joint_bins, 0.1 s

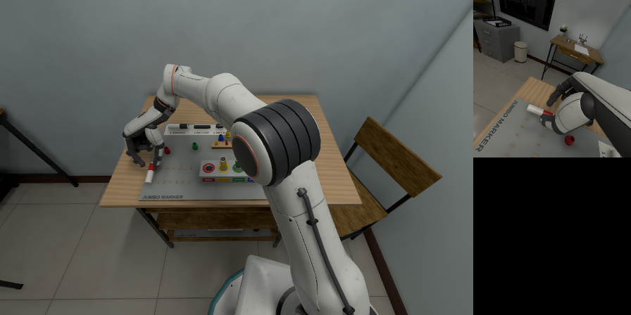R joints -48 36 74 21 80 -92, 362 579 880, -28 -7 -96, -27 96 1, 6, tips 30 44 177, 30 91 178, 8 51 103, -13 47 96, -28 48 88. Torso joints 374. Camera 15 178 1434, 61 16 -78, 26 -97 0

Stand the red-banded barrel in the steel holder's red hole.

128 130 126 127 130 127 12 128 128 128 128 128 128 128 128 128 128 128 128 128 128 128 128
